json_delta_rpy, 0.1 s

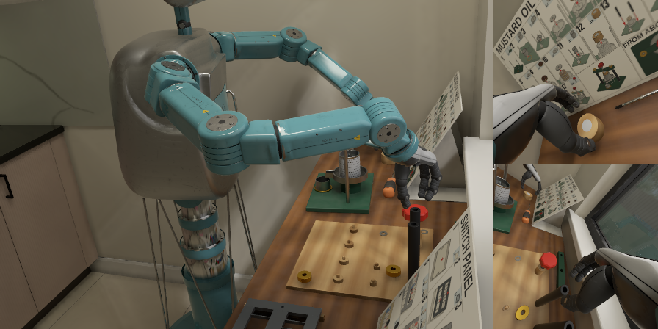R 573 -394 195, 0 0 -100, 80 60 0, 38, tips 15 20 124, 24 73 125, 7 74 125. L 619 234 61, 0 0 -100, -100 -9 0, 66, tips 16 -6 124, 24 -87 125, 7 -87 125. Base. Camera 380 -1303 680, -14 91 -39, 99 10 -12

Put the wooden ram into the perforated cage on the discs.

{"left": {"position": {"x": -0.1, "y": -0.6, "z": -9.1}, "grip": 0.62, "thumb": {"thumb_x": 0.0, "thumb_y": -3.2, "thumb_z": 0.0}, "index": {"index_x": 0.0, "index_y": 2.6, "index_z": 0.0}, "middle": {"middle_x": 0.0, "middle_y": 2.6, "middle_z": 0.0}}}
